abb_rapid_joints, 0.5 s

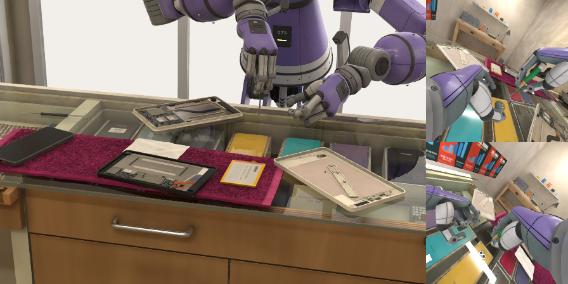R joints 108 17 -68 80 49 -73 36, 652 23 97, 15 -2 -99, 91 39 13, 0, tips 15 39 124, 24 56 125, 6 52 125, -10 43 56. L joints 84 47 -63 94 65 -24 77, 638 75 49, 16 -88 -45, -98 -18 0, 20, tips 17 -23 106, 17 -72 108, 6 -44 74, -10 -40 66. Torso joints 421. Camera 1964 187 538, -90 -18 -39, -20 98 2
T_ROB_R: MoveAbsJ [108.3,16.5,-68.5,80.2,48.7,-73.3,36.2], vmax, fine, tool0;
T_ROB_R: g_MoveTo 0.0;
T_ROB_R: Set_thumb [15.1,38.9,124.0];
T_ROB_R: Set_index [23.9,56.0,125.4];
T_ROB_R: Set_middle [5.9,51.9,124.9];
T_ROB_R: Set_ring [-10.4,43.4,56.1];
T_ROB_L: MoveAbsJ [83.8,47.1,-62.7,94.3,64.8,-24.4,76.8], vmax, fine, tool0;
T_ROB_L: g_MoveTo 19.9;
T_ROB_L: Set_thumb [17.0,-22.7,106.0];
T_ROB_L: Set_index [17.0,-71.6,107.8];
T_ROB_L: Set_middle [6.2,-43.6,74.1];
T_ROB_L: Set_ring [-10.0,-40.4,66.1];
Set_torso [420.9];

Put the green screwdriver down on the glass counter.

T_ROB_R: MoveAbsJ [109.1,14.2,-70.5,78.8,46.5,-73.7,40.5], vmax, fine, tool0;
T_ROB_R: Set_thumb [16.1,45.4,122.0];
T_ROB_R: Set_index [22.9,50.0,123.4];
T_ROB_R: Set_middle [6.9,51.9,124.9];
T_ROB_R: Set_ring [-10.4,42.4,57.6];
T_ROB_L: MoveAbsJ [84.0,47.1,-62.9,94.1,65.3,-24.5,76.4], vmax, fine, tool0;
T_ROB_L: g_MoveTo 19.7;
T_ROB_L: Set_thumb [17.2,-23.2,106.4];
T_ROB_L: Set_index [17.0,-71.8,107.8];
T_ROB_L: Set_middle [6.5,-43.9,73.7];
T_ROB_L: Set_ring [-10.0,-40.2,65.4];
